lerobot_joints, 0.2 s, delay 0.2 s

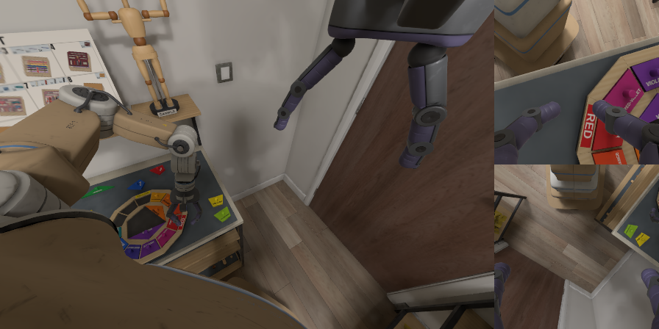R joints 151 -17 -137 55 76 99 -149, 283 24 530, -1 0 -100, 0 100 0, 126, tips 0 -74 146, 0 74 147. L joints 87 55 -119 110 -71 8 97, 209 361 81, -39 -6 -92, -65 73 23, 31, tips 0 24 145, 0 -24 147. Torso joints 600. Base. Camera 87 42 650, 61 33 -72, 48 -88 0
{"right_j1.pos": 150.6, "right_j2.pos": -17.2, "right_j3.pos": -136.5, "right_j4.pos": 55.0, "right_j5.pos": 76.0, "right_j6.pos": 99.0, "right_j7.pos": -148.7, "right_grip.pos": 100, "right_thumb_x.pos": 0.0, "right_thumb_y.pos": -74.4, "right_thumb_z.pos": 146.1, "right_index_x.pos": 0.0, "right_index_y.pos": 73.6, "right_index_z.pos": 146.7, "left_j1.pos": 87.0, "left_j2.pos": 54.8, "left_j3.pos": -119.3, "left_j4.pos": 110.3, "left_j5.pos": -71.2, "left_j6.pos": 8.1, "left_j7.pos": 97.0, "left_grip.pos": 24, "left_thumb_x.pos": 0.0, "left_thumb_y.pos": 23.8, "left_thumb_z.pos": 145.5, "left_index_x.pos": 0.0, "left_index_y.pos": -23.7, "left_index_z.pos": 146.7, "t1.pos": 599.8, "forward.pos": 0.0, "left.pos": 0.0, "turn_left.pos": 0.0}

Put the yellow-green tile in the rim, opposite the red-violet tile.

{"right_j1.pos": 150.7, "right_j2.pos": -17.2, "right_j3.pos": -136.5, "right_j4.pos": 55.0, "right_j5.pos": 76.0, "right_j6.pos": 99.0, "right_j7.pos": -148.7, "right_grip.pos": 100, "right_thumb_x.pos": 0.0, "right_thumb_y.pos": -74.4, "right_thumb_z.pos": 146.1, "right_index_x.pos": 0.0, "right_index_y.pos": 73.6, "right_index_z.pos": 146.8, "left_j1.pos": 84.5, "left_j2.pos": 51.8, "left_j3.pos": -110.5, "left_j4.pos": 111.8, "left_j5.pos": -64.3, "left_j6.pos": -4.3, "left_j7.pos": 136.3, "left_grip.pos": 24, "left_thumb_x.pos": 0.0, "left_thumb_y.pos": 23.8, "left_thumb_z.pos": 146.5, "left_index_x.pos": 0.0, "left_index_y.pos": -23.7, "left_index_z.pos": 146.7, "t1.pos": 599.8, "forward.pos": 0.0, "left.pos": 0.0, "turn_left.pos": 0.0}
